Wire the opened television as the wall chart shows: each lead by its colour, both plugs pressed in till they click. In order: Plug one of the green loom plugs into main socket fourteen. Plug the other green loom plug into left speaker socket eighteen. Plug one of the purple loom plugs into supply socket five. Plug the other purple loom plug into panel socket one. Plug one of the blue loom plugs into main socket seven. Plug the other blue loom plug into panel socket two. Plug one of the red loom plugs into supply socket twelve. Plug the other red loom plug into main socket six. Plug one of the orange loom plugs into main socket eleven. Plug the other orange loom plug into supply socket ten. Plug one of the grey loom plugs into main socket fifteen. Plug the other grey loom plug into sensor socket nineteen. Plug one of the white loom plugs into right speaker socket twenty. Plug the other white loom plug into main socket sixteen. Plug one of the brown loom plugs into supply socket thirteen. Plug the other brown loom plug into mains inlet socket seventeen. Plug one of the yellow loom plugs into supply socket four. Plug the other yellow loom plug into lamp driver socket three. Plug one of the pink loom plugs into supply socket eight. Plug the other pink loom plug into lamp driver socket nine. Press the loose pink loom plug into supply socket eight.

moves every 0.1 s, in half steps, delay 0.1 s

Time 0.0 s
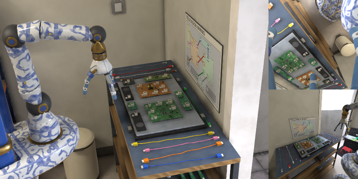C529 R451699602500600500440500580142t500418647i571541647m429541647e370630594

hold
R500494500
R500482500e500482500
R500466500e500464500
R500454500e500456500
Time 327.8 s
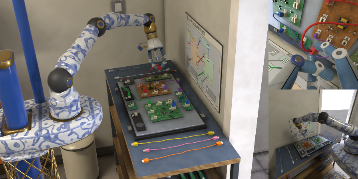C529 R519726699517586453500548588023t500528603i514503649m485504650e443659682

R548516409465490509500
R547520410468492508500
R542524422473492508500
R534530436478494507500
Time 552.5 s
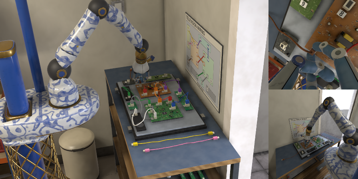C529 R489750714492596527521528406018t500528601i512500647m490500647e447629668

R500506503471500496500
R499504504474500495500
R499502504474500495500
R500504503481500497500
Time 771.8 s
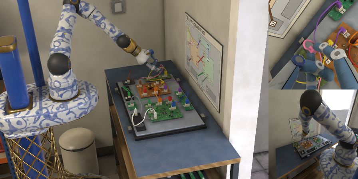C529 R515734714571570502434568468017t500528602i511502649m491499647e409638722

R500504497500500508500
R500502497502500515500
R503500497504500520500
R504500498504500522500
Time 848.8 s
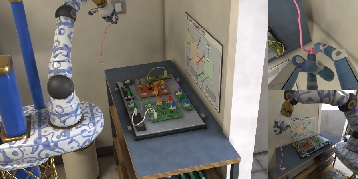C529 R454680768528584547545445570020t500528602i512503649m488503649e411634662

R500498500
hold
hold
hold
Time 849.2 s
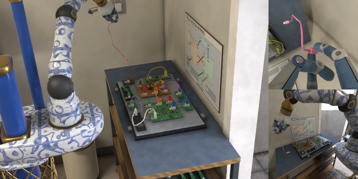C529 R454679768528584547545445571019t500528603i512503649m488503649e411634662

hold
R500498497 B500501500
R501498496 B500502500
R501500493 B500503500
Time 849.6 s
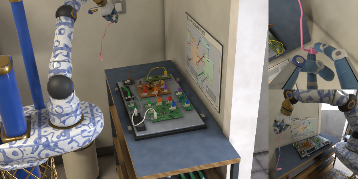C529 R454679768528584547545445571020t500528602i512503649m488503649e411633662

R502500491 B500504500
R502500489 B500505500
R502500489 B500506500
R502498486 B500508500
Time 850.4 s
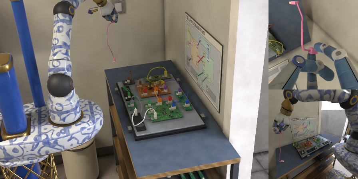C529 R454679768528584547545445571019t500528602i512503649m488503649e408628662

R505500477 B501512500
R505500477 B500513500
R503498476 B500513500
R505498474 B500513500
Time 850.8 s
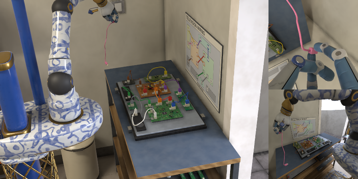C529 R454679769528584547545445571020t500528602i512503649m488503649e407625663

R507498471499500501500 B500514500
R504500471 B500515500
R506500470 B500516500
R506500470 B500516500
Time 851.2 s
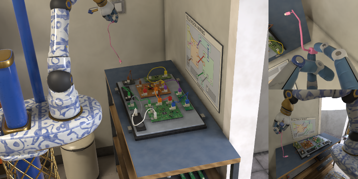C529 R454679769528584547545445571019t500528603i512503649m488503649e405621664

R506500470 B501515500
R506498467 B501516500
R507500469e492486476 B500516500
R504500469 B500517500
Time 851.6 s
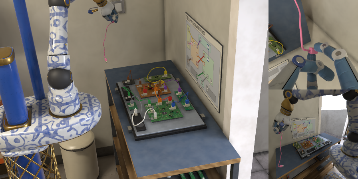C529 R454679769528584547545445571019t500528602i512503649m488503649e404618665

R506498467 B500517500
R508500467 B500517500
R507500469 B501517500
R506500467 B501517500
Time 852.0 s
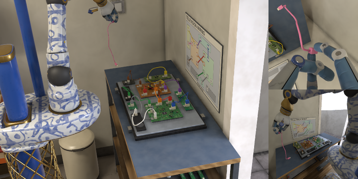C529 R454679769528584547545445571020t500528602i512503649m488503649e402615667

R507500469 B500516500
R506498467 B500516500
R504500469 B500516500
R507500471 B500516500
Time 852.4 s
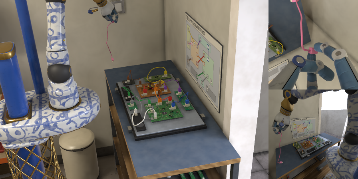C529 R454679769528584547545445571019t500528603i512503649m488503649e401613668

R506498470 B500516500
R506500470 B500515500
R506500473 B501514500
R505500474 B501514500
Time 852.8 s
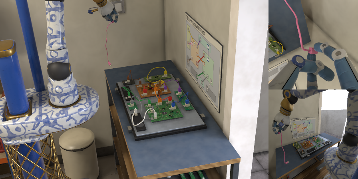C529 R454679769528584547545445571020t500528602i512503649m488503649e400611669

R505500474 B500513499
R503500476 B500512499
R505498474 B500512500
R505500480 B500511500
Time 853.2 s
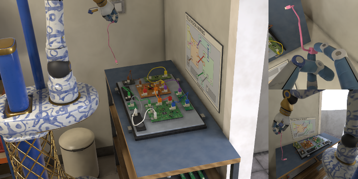C529 R454679769528584547545445571019t500528603i512503649m488503649e399610669

R503500481 B500510500
R502498483 B500509500
R504500484 B500509500
R504500487 B500507500
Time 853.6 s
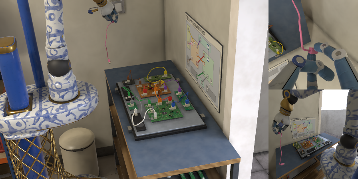C529 R454679770528584547545445571019t500528602i512503649m488503649e398609671

R502498489 B500506500
R501498487 B500506500
R500500492 B500505500
R501500493 B500503500
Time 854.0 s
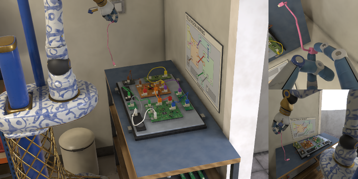C529 R454679770528584547545445571020t500528602i512503649m488503649e398609671

B500502500
hold
R500500500
hold
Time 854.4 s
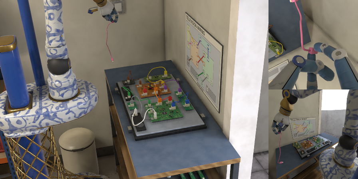C529 R454679770528584547545446571019t500528602i512503649m488503649e398609671

hold
hold
hold
hold
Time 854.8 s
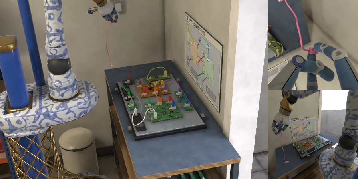C529 R454679770528584547545446571019t500528602i512503649m488503649e398609671

hold
hold
hold
hold
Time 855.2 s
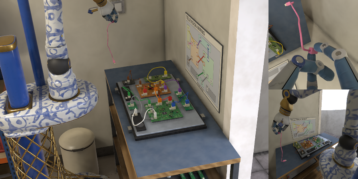C529 R454679770528584547545446571019t500528603i512503649m488503649e398609671

hold
hold
hold
hold
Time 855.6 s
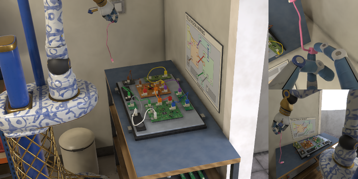C529 R454679770528584547545446571019t500528602i512503649m488503649e398609671

hold
hold
hold
hold
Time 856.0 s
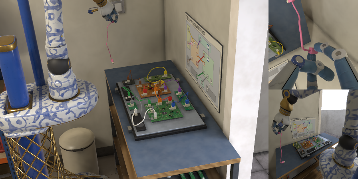C529 R454679770528584547545446571020t500528602i512503649m488503649e398609671

hold
hold
hold
hold
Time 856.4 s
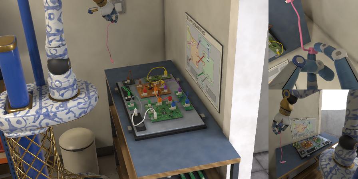C529 R454679770528584547545446571019t500528603i512503649m488503649e398609671

hold
hold
hold
hold
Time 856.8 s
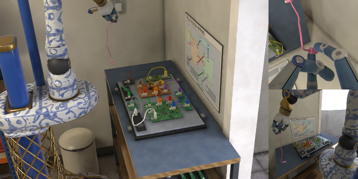C529 R454679770528584547545446571019t500528602i512503649m488503649e398609671

hold
hold
hold
R504508501
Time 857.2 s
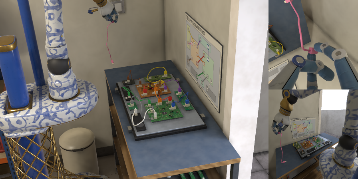C529 R454679770528584547545446571019t500528603i512503649m488503649e398609671

R507520504500498500500
R513538509501496501500
R522556512500494503500
R532566513500492503500
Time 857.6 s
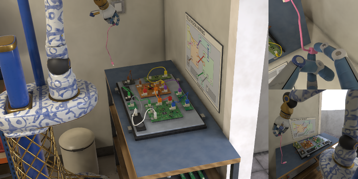C529 R457687772526584547543446572019t500528602i512503649m488503649e399610677

R540568512502490504500
R554560509503488503500
R567550504503488503500
R574544500503486506500
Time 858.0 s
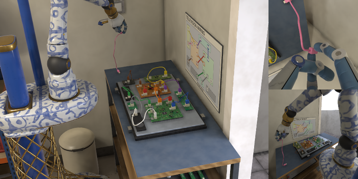C529 R467700774521584549539446575019t500528602i512503649m488503649e403612686

R579540499504484504500
R581546498504484504500
R576550497506486505500
R571556497506486505500
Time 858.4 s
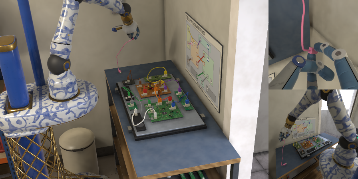C529 R486711774510584553533446578019t500528602i512503649m488503649e422621696

R568564497506484503500
R562570497506486503500e573556521
R554572498506486503500e570558518
R547576499506488503500e570562513
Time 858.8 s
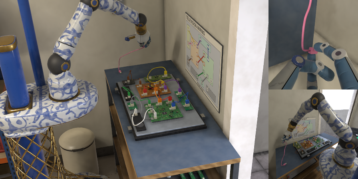C529 R498725774503582556526445579019t500528602i512503649m488503649e435630700

R542582498506488503500e568566508
R537584498506490503500e561568507
R531582499504492501500
R523578499503494500500
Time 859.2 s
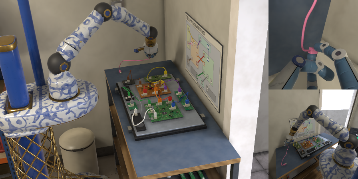C529 R507743773496580559521443579019t500528603i512503649m488503649e449645702

R515572498503496500500
R510562498
R506552500
R503540500
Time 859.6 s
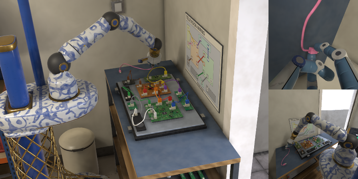C529 R510758773494580560519442579019t500528602i512503649m488503649e457657703

R500528500
R500518500
R500510500
R500504500
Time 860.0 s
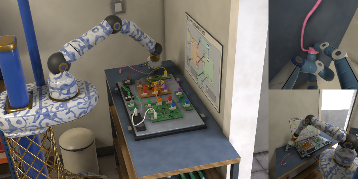C529 R510764773494580560519442579019t500528602i512503649m488503649e460662703

hold
hold
Rt500500498i493499497m508499497
Ri508505500m492505500
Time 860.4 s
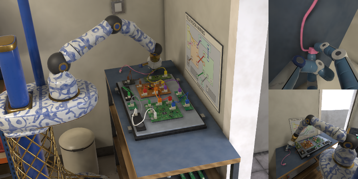C529 R510764773494580560519442579019t500528602i512503649m488503649e460662703

hold
Ri508505499m492504499
Rt500500501i508506499m492506499
Ri504504499m495505499
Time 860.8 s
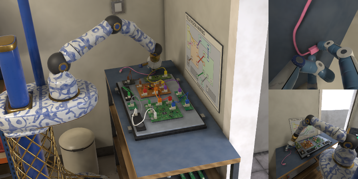C529 R510764773494580560519442579031t500528601i520508648m480507648e460662703

Rt500500502i501503500m498504500
Ri499502499m500502499
hold
Rm501501499
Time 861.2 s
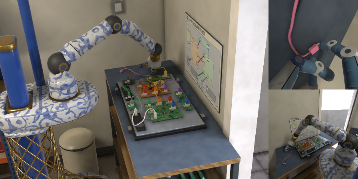C529 R510764773494580560519442579035t500528603i521512647m478511647e460662703

Rm500501500
hold
hold
hold
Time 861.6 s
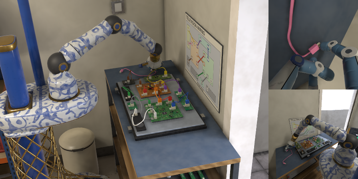C529 R510764773494580560519442579035t500528603i521512646m479512647e460662703

hold
hold
hold
hold
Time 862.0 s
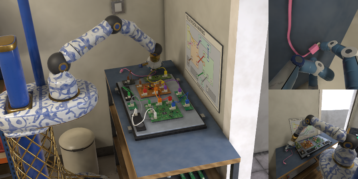C529 R510764773494580560519442579035t500528603i521512646m479512647e460662703

R500494500
R500486500
R500476500
R500468500
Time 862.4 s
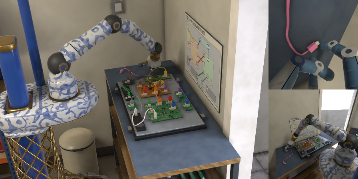C529 R510762773494580560519442579035t500528603i521512646m479512647e459661703

R500462500
R499464499
R499472499
R500482500
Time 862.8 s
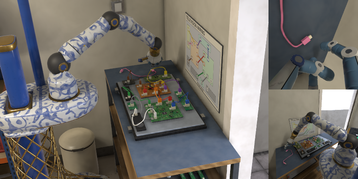C529 R510754773494580560519442579035t500528603i521512646m479512647e457655702

hold
hold
hold
B500503500
B500512500
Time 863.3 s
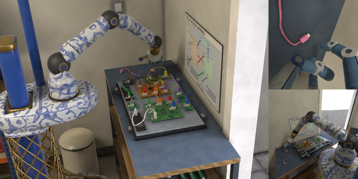C529 R510753773494580560519442579035t500528603i521512646m479512647e457655703

B500522500
B500527500
B501523500
R500498497 B501512500
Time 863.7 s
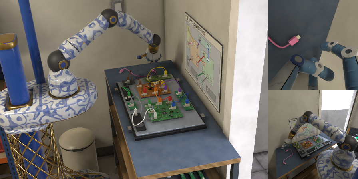C529 R508753783494580560519442579035t500528603i521512646m479512647e455655712

hold
hold
hold
hold
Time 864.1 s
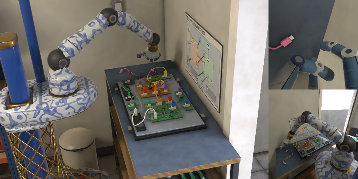C529 R508753784494580560519442579035t500528603i521512646m479512647e455655713

hold
R500498497501496499500
R501500496501490499500
R502500491501484496500
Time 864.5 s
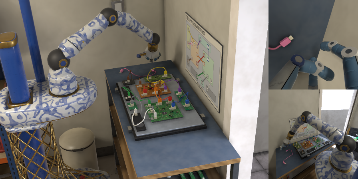C529 R508753784494579561518441579035t500528603i521512646m479512647e455655713

R504500487502476491500
R505500483504470490500
R506502481505466491500
R505500483505464491500
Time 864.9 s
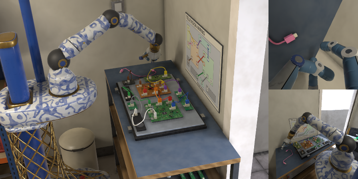C529 R509753781487579560498439579035t500528603i521512646m479512647e459659710

R504500484504464490500
R505500483504464490500
R505500483504464490500
R506500481504466490500
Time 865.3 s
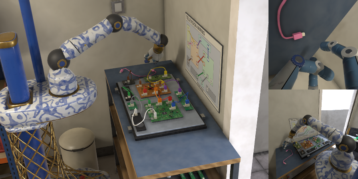C529 R509753778477578558475437574035t500528603i521512646m479512647e461663708

R505500483505466491500
R502500486504468493500
R504500487503474494500
R502500491503480494500
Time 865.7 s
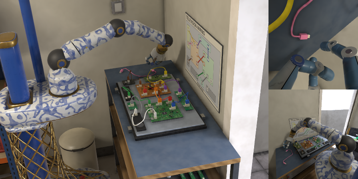C529 R510753774468578554452438562035t500528603i521512646m479512647e464669707

R501500493501488496500
hold
R500500500500498500500
hold
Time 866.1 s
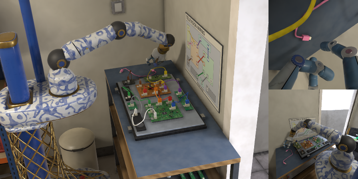C529 R510753773466579551444439556035t500528603i521512646m479512647e465671707

hold
R500508500
R503518500
R507532501
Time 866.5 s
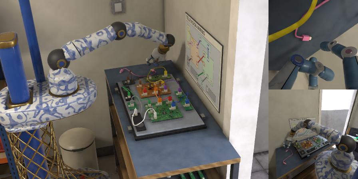C529 R511754773465579551444439556035t500528603i521512646m479512647e466674707

R507542501499500499500
R504540501
R503532500
R503520500
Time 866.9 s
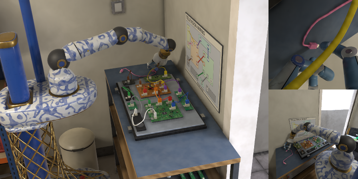C529 R512762773465579551444439556035t500528603i521512646m479512647e467680708

R500510500
R500504500
R500500500
R500500500
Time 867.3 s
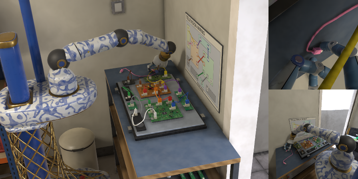C529 R512765773466579551444439556035t500528603i521512646m479512647e467683708

hold
Ri491495500m509495500
Ri492495501m508496501
Ri492495501m508495501
Ri490494499m510494499
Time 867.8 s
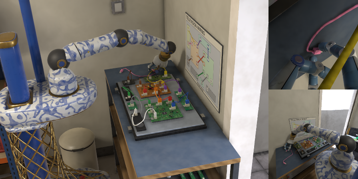C529 R512765773466579551444440556028t500528603i516509647m483509647e467683708

Ri489494498m509495498
Ri489494497m510495497
Ri487493495m514493494
Rm514494494
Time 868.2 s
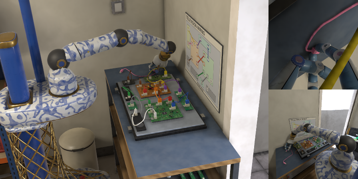C529 R512764773466579551444439556021t500528603i512507649m488505648e467682708

Rm514495494
Rm513497494
Rm513498494
Rt500500499
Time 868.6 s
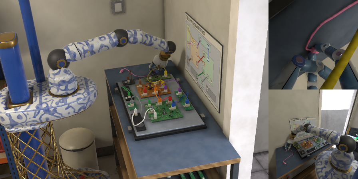C529 R512764773466579551444439556020t500528603i512506649m489504648e467682708

Ri487494494
R501502499
R501490499
R500476500
R499466499
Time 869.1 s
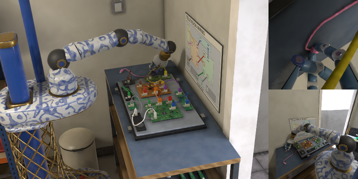C529 R512764773466579551444439556019t500528602i512504649m489503648e467682707

R499466499
R500480500
hold
hold
